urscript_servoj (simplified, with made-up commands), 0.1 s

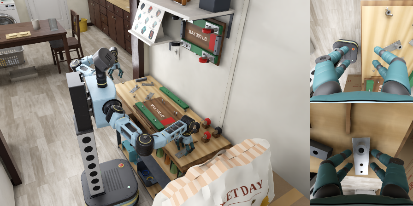R joints 65 76 -66 100 -96 90 -85, 448 -409 34, 0 0 -100, 30 -95 0, 44, tips 19 -30 131, 19 30 131, -19 30 131, -19 -30 131. L joints 93 123 -71 133 -76 107 19, 232 449 161, 0 0 -100, 99 14 0, 56, tips 19 36 131, 19 -36 131, -19 -36 131, -19 36 131. Torso joints 598. Base. Camera -127 -1345 1129, 31 77 -57, 93 -37 1
right: servoj([1.1276, 1.3345, -1.1563, 1.7406, -1.6749, 1.5728, -1.4893])
right: rq_move(156)
right: set_thumb([0.019, -0.030, 0.131])
right: set_index([0.019, 0.030, 0.131])
right: set_middle([-0.019, 0.030, 0.131])
right: set_ring([-0.019, -0.030, 0.131])
left: servoj([1.6260, 2.1505, -1.2442, 2.3180, -1.3285, 1.8621, 0.3375])
left: rq_move(128)
left: set_thumb([0.019, 0.036, 0.131])
left: set_index([0.019, -0.036, 0.131])
left: set_middle([-0.019, -0.036, 0.131])
left: set_ring([-0.019, 0.036, 0.131])
set_torso([0.598])
set_base([0.000, 0.000, 0.0000])

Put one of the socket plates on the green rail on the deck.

right: servoj([1.1131, 1.3338, -1.1626, 1.7396, -1.6813, 1.5510, -1.4887])
right: rq_move(210)
right: set_thumb([0.019, -0.017, 0.131])
right: set_index([0.019, 0.017, 0.131])
right: set_middle([-0.019, 0.017, 0.131])
right: set_ring([-0.019, -0.017, 0.131])
left: servoj([1.6265, 2.1517, -1.2441, 2.3189, -1.3285, 1.8622, 0.3373])
left: rq_move(127)
left: set_index([0.019, -0.037, 0.131])
